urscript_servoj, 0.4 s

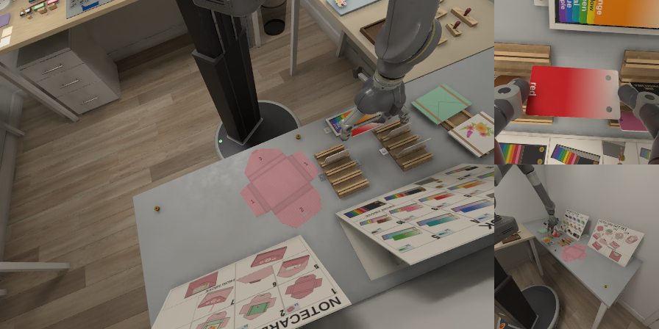R joints -3 51 -18 110 29 24 -103, 559 -113 906, 5 -4 -100, 56 83 -1, 96, tips 0 -63 176, 30 112 168, 0 56 178, -30 109 169. Torso joints 924. Base. Camera 562 -574 1516, -35 26 -90, 81 57 -16
servoj([-0.0589, 0.8831, -0.3125, 1.9229, 0.5024, 0.4216, -1.7932])
rq_move(94)
set_thumb([0.000, -0.063, 0.176])
set_index([0.030, 0.112, 0.168])
set_middle([0.000, 0.056, 0.178])
set_ring([-0.030, 0.109, 0.169])
set_torso([0.924])
set_base([0.000, 0.000, 0.0000])

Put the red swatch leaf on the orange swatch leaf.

servoj([-0.1251, 0.9859, -0.3461, 1.7247, 0.3264, 0.9124, -1.7880])
rq_move(119)
set_thumb([0.000, -0.059, 0.176])
set_index([0.030, 0.116, 0.164])
set_middle([0.000, 0.050, 0.178])
set_ring([-0.030, 0.108, 0.169])
set_torso([0.925])
set_base([0.000, 0.000, -0.0004])
